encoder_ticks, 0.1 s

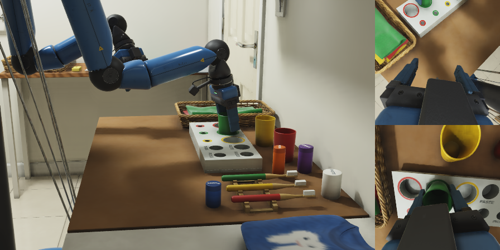R joints 16 9 95 0 -92 -1, 519 -339 62, 20 -5 -98, -25 -97 0, 60. L joints -28 -3 121 27 -94 -45, 377 -58 156, 8 -57 -82, -99 -15 0, 94. Torso joints 707. Base. Camera -384 -1379 447, 56 78 -27, 81 -58 0
2228,2150,3131,2050,1001,2032,60,1730,2009,3420,2361,976,1531,94,707,0,0,2048

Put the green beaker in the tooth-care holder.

2228,2149,3131,2050,1001,2031,76,1729,2010,3419,2360,977,1532,94,707,0,0,2048
